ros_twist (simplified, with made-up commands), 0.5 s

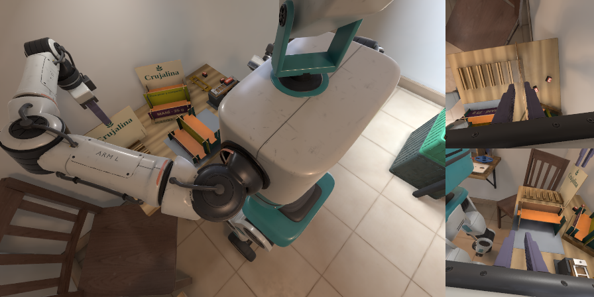R 315 -152 157, 2 82 -57, 100 -3 0, 22. L 596 290 218, 0 0 -100, 100 -2 0, 22. Base. Camera -41 295 772, 37 -32 -87, -72 -70 -4

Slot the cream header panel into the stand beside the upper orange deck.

right_twist: {linear: {x: 0.000, y: 0.000, z: 0.000}, angular: {x: 0.00, y: 0.00, z: 0.00}}
right_gripper: {position: 0.022}
left_twist: {linear: {x: 0.000, y: 0.002, z: -0.055}, angular: {x: 0.00, y: 0.00, z: 0.00}}
left_gripper: {position: 0.022}
cmd_vel: {linear: {x: 0.000, y: 0.000}, angular: {z: 0.000}}
